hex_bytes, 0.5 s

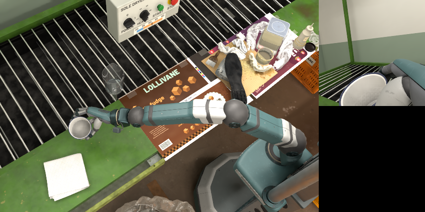R -212 1240 533, -69 59 -43, -66 -27 70, 74, tips 15 0 125, 21 89 126, 4 90 125. Camera 1389, 7 89 46, 100 -8 0

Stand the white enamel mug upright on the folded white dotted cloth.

A5054CC70974A19A15609800800800800800800800800800
